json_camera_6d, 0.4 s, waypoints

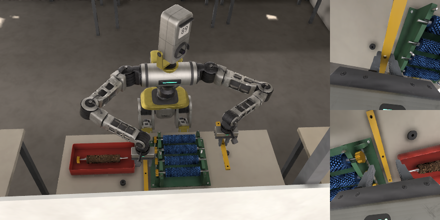R -110 274 1658, -3 66 75, -100 1 -5, 58. L 301 175 1698, -3 66 75, -100 3 -7, 21. Base. Camera 2346, 3 -66 -75
{"right": {"position": [-0.110, 0.274, 1.658], "rotation": [0.041, 0.750, -0.660, -0.999, 0.012, -0.049], "gripper": 0.058}, "left": {"position": [0.301, 0.175, 1.698], "rotation": [0.065, 0.751, -0.657, -0.997, 0.026, -0.068], "gripper": 0.021}, "base": [0.000, 0.000, 0.000]}

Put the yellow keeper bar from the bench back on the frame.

{"right": {"position": [-0.119, 0.343, 1.733], "rotation": [0.069, 0.752, -0.655, -0.997, 0.028, -0.073], "gripper": 0.058}, "left": {"position": [0.301, 0.174, 1.698], "rotation": [0.064, 0.751, -0.657, -0.997, 0.026, -0.068], "gripper": 0.000}, "base": [0.000, 0.000, 0.000]}
